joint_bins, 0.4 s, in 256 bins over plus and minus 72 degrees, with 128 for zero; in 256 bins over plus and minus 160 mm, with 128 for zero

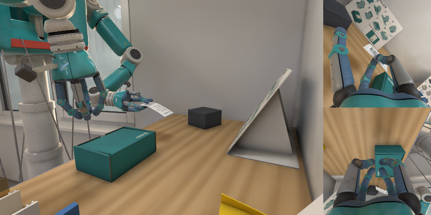R joints 60 40 -70 81 80 -70 -84, 496 -164 969, 0 21 -98, -69 71 15, 17, tips 0 -15 123, 16 0 123, 0 15 123, -16 0 123. L joints 37 25 -100 91 -40 -105 -58, 414 183 922, 96 27 -12, 11 4 99, 0, tips 0 5 123, 83 0 118, 0 -5 123, -85 0 117. Torso joints 623. Base. Camera 829 -439 1057, -48 86 -20, 88 48 -2

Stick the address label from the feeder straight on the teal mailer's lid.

128 128 128 128 128 128 128 36 128 128 128 128 128 128 128 128 128 128 128 128 104 100 153 113 107 121 105 1 128 128 128 128 128 128 128 128 128 128 128 128 128 128 128 128
